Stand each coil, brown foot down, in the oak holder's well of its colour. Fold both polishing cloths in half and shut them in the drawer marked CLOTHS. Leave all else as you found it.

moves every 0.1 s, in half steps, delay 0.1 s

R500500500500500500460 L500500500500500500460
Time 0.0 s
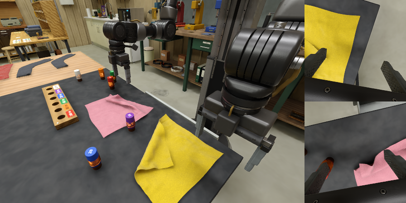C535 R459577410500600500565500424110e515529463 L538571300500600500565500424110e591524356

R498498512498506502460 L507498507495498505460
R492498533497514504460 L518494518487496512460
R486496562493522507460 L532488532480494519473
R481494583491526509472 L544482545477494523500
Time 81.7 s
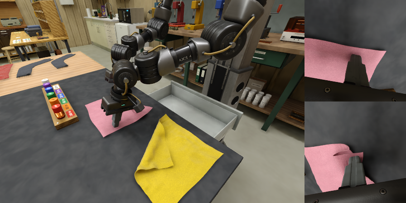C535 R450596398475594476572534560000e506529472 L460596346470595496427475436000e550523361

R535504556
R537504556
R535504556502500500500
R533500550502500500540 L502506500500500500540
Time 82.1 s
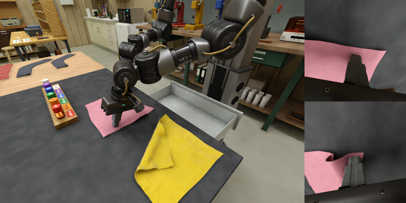C535 R456596406475594476572535560000e512532481 L460596346470595495427474436000e550523361

R521482536502500498540 L504486501500500498540
R506462515503502496540 L511464505501502496540
R481446492507502493540 L535446518503502492540
R461442477513504488538 L562442528502504488528
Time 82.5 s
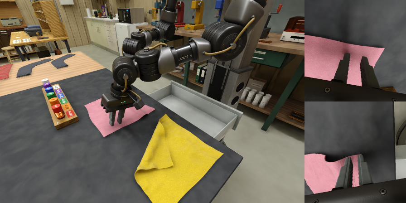C535 R460592413476594477573533560019e518533487 L461592347472596496427476437029e551524362

R445452465514504486500 L584454540502504486500
R442468459516504484500 L586468541502504486500
R445480465514504486500 L576480539502504484500
R458484473513504488500 L558486529502504486500
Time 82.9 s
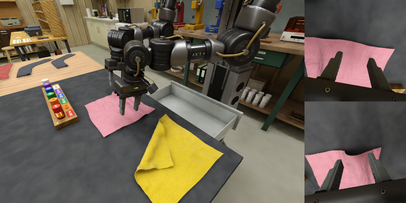C535 R450584407485598486577520561050e513531470 L476584354480598498423483438050e563529363

R476490487507502493500 L534492516
L517496510
L504498501500500498500
R502500500500500500500
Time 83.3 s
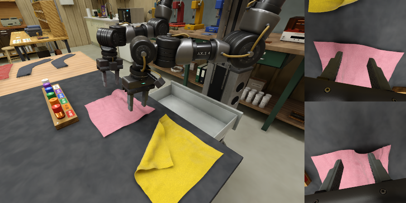C535 R445582404489599491578514561050e506527461 L482582357485599499422487439050e568531363

hold
R497508494502502498500 L494508499502500498500
R494520483505502493500 L481520494501502492500
R490532473509504491500 L468532490500504488500
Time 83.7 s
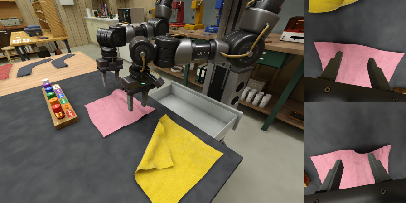C535 R445583403490599491579513560050e505527461 L482583357486599499421489439050e567530363

R488542467511504489500 L460538487500504484500
R488546471511504489500 L464544487502504484500
R493548479509504489500 L473548491502502486500
R498544486507502491500 L485546496501502490500
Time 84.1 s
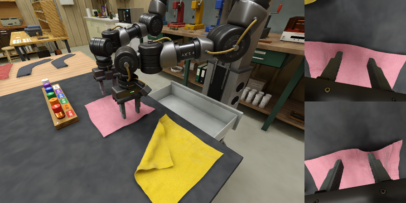C535 R443591398497600498581503559050e496521454 L475591355497600500419497441050e555526362

R501538496503502496500 L494540499
R500524500 L500526500
R500516502 L502514500500500500500
hold
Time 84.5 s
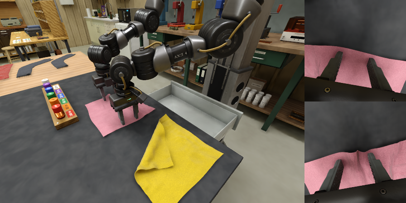C535 R443597397500600501582499558050e491517450 L473597354500600500419500442050e548522362

hold
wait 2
R498506500500500500494 L500508500500500500494
hold
R498506500500500500490 L500508500502500498493
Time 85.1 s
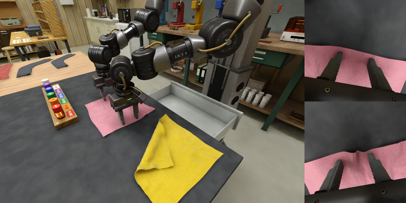C535 R443597397500600501582500558050e491517450 L473597354500600500419500442046e548522362

hold
R498508502500500498495 L502508500500500500496
L502506500
R500508502500500500495 L502506500500500500495
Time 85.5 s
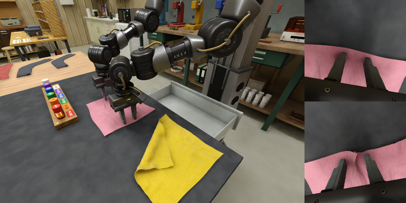C535 R443597397500600501582500558036e491517450 L473597354500600500419500442036e547522362

R500506502 L502508500
R500506502500500500495 L502508500500500498495
hold
R498508502500500498495 L502508500500500500495
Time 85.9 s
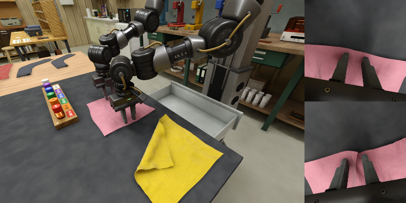C535 R443597397500600500581500558026e491517450 L473597354500600500419500442026e548522362

L502508500502500500500
R500508502500500500495 L502508500502500500495
R500506502
R500506502500500500495 L502508500500500498495
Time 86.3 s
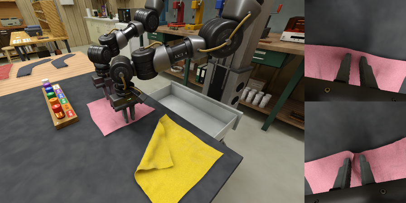C535 R443597397500600500581500558017e491517450 L473597354500600500419500442017e548522362

hold
R500508502500500500494 L502506500500500500494
R500508502500500500494 L502508500500500500494
R500508502500500500495 L502508500500500500495
